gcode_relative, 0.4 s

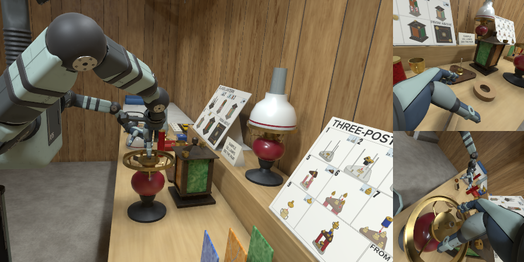R 409 -39 225, 1 0 -100, 2 100 0, 81, tips 12 -9 104, 20 86 105, 5 87 105, -8 34 55. L 400 364 109, -10 -81 -57, -99 13 -1, 81, tips 13 10 103, 18 -89 104, 3 -90 105, -11 -90 102. Base. Camera 345 -840 502, 25 93 -25, 97 -24 8

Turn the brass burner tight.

T1 G91 G1 X1.2 Y-0.1 Z-0.7 A0.4 B0.2 C47.7 S80.6
